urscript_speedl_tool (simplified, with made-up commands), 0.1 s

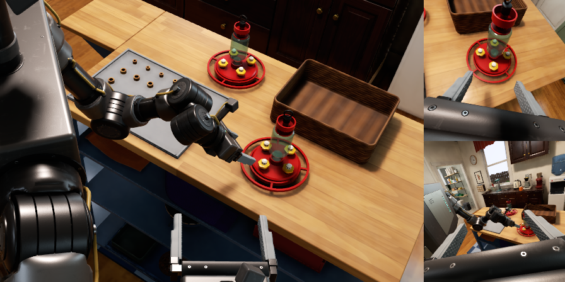R 57 608 388, -3 7 100, 100 1 3, 110. L 145 953 838, 62 71 33, 46 0 -89, 80. Camera 1985, 5 74 67, 100 -7 0

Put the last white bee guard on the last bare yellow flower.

halt
